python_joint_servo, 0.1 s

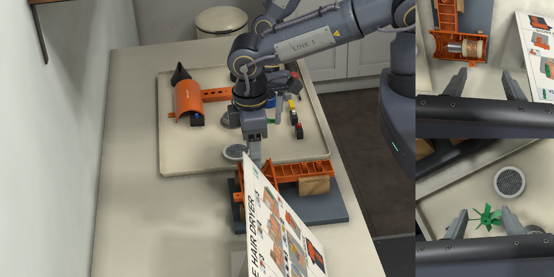R joints -22 40 -23 111 32 28 86, 461 -101 839, 13 35 -93, 94 -35 0, 58. L joints -5 32 1 84 -22 68 16, 519 207 967, 0 0 -100, 0 100 0, 60. Torso joints 484. Base. Camera 617 1322 1810, -1 -81 -58, -99 7 -9
right.servo_j([-0.377, 0.695, -0.399, 1.929, 0.557, 0.488, 1.502])
right.gripper.move(0.058)
left.servo_j([-0.086, 0.558, 0.026, 1.469, -0.390, 1.179, 0.272])
left.gripper.move(0.060)
torso.move(0.484)
base.move(0.000, 0.000, 0.000)

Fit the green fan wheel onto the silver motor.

right.servo_j([-0.207, 0.681, -0.206, 1.922, 0.668, 0.472, 1.318])
right.gripper.move(0.054)
